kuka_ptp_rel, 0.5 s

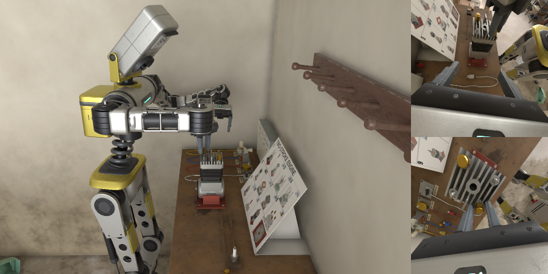R joints 90 -3 -95 97 -90 84 138, 315 102 220, -1 0 -100, -62 -79 0, 28. L joints 4 55 9 107 -72 97 -68, 353 281 250, -1 -77 -64, -100 1 0, 90. Torso joints 483. Base. Camera 522 -1214 830, -14 91 -38, 99 15 1

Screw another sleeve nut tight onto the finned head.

R: PTP_REL {A1 2.77, A2 0.52, A3 3.11, A4 0.62, A5 3.08, A6 2.63, A7 0.47}
